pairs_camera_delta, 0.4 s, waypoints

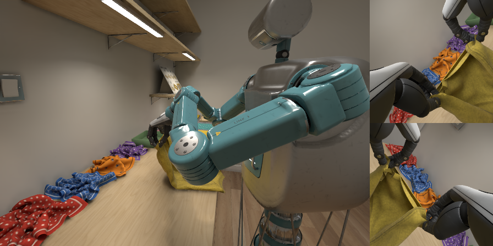R -87 50 888, -10 97 23, -98 -5 -20, 0, tips 15 41 123, 21 55 125, 4 57 125. L -103 86 733, -9 97 24, 92 18 -36, 0, tips 16 -42 122, 21 -57 125, 5 -55 123. Base. Camera 1220, 1 -98 -22

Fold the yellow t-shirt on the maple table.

R: position x=+41 y=-16 z=-8 rotation rx=+0.1 ry=-0.1 rz=+1.2 grip=-1 thumb thumb_x=+2 thumb_y=+10 thumb_z=-3 index index_x=-1 index_y=-8 index_z=-4 middle middle_x=+0 middle_y=-4 middle_z=-2 | L: position x=+41 y=-16 z=-8 rotation rx=-0.2 ry=-0.2 rz=+1.0 thumb thumb_x=+1 thumb_y=-8 thumb_z=-3 index index_x=-1 index_y=+9 index_z=-3 middle middle_x=+0 middle_y=+1 middle_z=+0
